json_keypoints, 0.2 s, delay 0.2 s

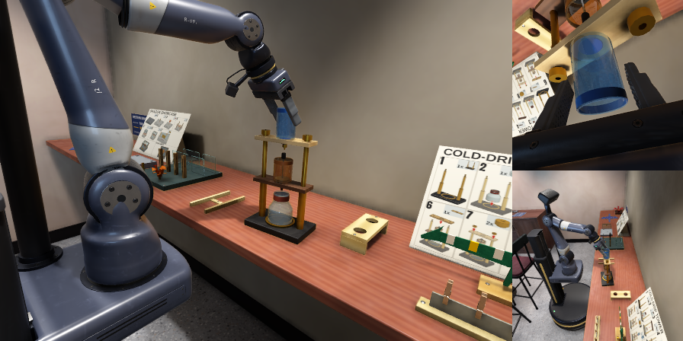R 436 -118 301, 56 -17 -81, 29 96 1, 63. Base. Camera -145 -534 360, 72 64 -27, 67 -74 4
{"arm": {"points": [368.8, -97.5, 398.6, 423.8, -157.0, 301.0, 448.1, -78.1, 301.5]}, "base": [0.0, 0.0, 0.000]}

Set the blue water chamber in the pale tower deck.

{"arm": {"points": [354.2, -92.3, 420.6, 409.2, -151.6, 322.9, 433.5, -72.8, 323.5]}, "base": [0.0, -0.1, 0.000]}
